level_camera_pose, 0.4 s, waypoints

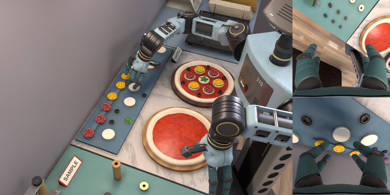R -51 899 939, -42 91 -3, 7 0 -100, 56, tips 19 -36 131, 19 36 131, -19 36 131, -19 -36 131. L 178 697 390, 0 100 0, -22 0 98, 112, tips 19 66 131, 19 -66 131, -19 -66 131, -19 66 131. Base. Camera 964, 1 73 68, 100 -2 0
R487725485458591497507500400056t500500500i500500500m500500500r500500500 L544674347500600500478500598112t500500500i500500500m500500500r500500500 B500500500

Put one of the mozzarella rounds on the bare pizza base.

R487733485458591497506500400057i500501500m500501500r500499500 L544674348
